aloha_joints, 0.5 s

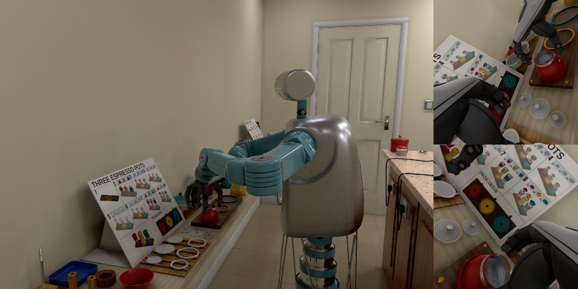R joints 80 5 -88 107 35 -93 85, 438 82 83, 0 1 -100, 97 24 0, 66, tips 15 6 125, 24 87 125, 6 88 126. L joints 66 83 -61 134 73 -54 18, 416 272 133, 0 0 -100, -82 57 0, 62, tips 15 -9 124, 24 -85 125, 6 -85 125. Torso joints 259. Base. Camera -18 1403 551, 30 -94 -16, -95 -31 0
[1.144, 1.457, -1.064, 2.337, 1.278, -0.935, 0.320, 0.64, 0.015, -0.009, 0.124, 0.024, -0.085, 0.125, 0.006, -0.085, 0.125, 1.404, 0.081, -1.537, 1.866, 0.605, -1.619, 1.477, 0.69, 0.015, 0.006, 0.125, 0.024, 0.087, 0.125, 0.006, 0.088, 0.126, 0.259, 0.000, 0.000, 0.000]

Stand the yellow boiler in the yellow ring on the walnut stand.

[1.144, 1.457, -1.064, 2.337, 1.278, -0.934, 0.320, 0.64, 0.015, -0.008, 0.124, 0.024, -0.086, 0.125, 0.006, -0.085, 0.125, 1.469, 0.356, -1.420, 2.158, 0.735, -1.676, 1.416, 0.81, 0.015, 0.000, 0.125, 0.024, 0.093, 0.125, 0.006, 0.093, 0.126, 0.259, 0.000, 0.000, 0.000]
